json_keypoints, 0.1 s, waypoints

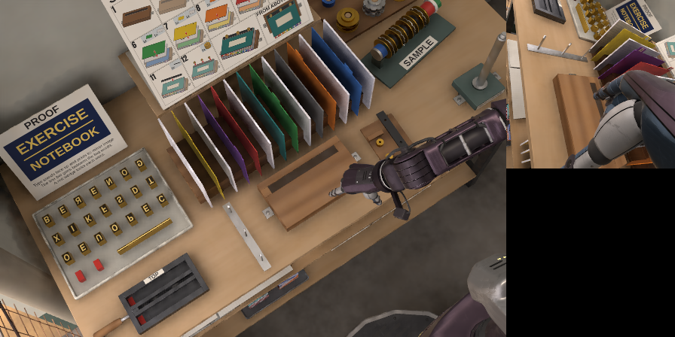R 411 -102 149, 0 0 -100, 79 61 0, 61, tips 13 -11 103, 13 89 104, 5 36 63, -9 34 59, -18 33 52. Base. Camera 140 264 1413, 34 -18 -92, -64 -76 -9
{"arm": {"points": [410.2, -102.4, 269.2, 378.6, -126.8, 149.1, 442.6, -77.8, 149.3], "thumb": [12.7, -10.6, 103.2], "index": [12.9, 88.8, 103.9], "middle": [5.1, 36.4, 62.9], "ring": [-9.1, 33.6, 58.7], "little": [-18.3, 32.6, 52.1]}, "base": [0.0, 0.0, 0.000]}

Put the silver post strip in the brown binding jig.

{"arm": {"points": [435.0, -58.0, 259.2, 415.0, -78.6, 139.1, 455.7, -36.9, 139.3], "thumb": [12.8, 5.8, 94.9], "index": [12.9, 71.5, 93.9], "middle": [5.3, 36.5, 63.5], "ring": [-8.1, 33.7, 55.5], "little": [-17.3, 32.4, 50.5]}, "base": [0.1, -0.2, 0.000]}
